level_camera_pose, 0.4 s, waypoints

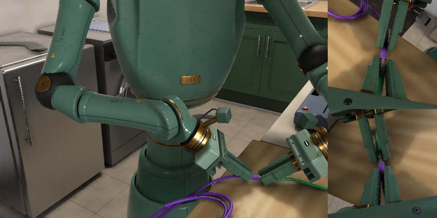R 173 430 609, 80 60 -7, -8 0 -100, 8. L 217 436 606, -80 60 6, 8 0 100, 12. Base. Camera 454, 0 42 91, 100 0 0
R543608402580560493492500400008 L554609401420560506508500600012 B500500500

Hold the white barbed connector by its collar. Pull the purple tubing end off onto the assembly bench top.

R543607402580560493492500400000 L555609401420560506508500600000
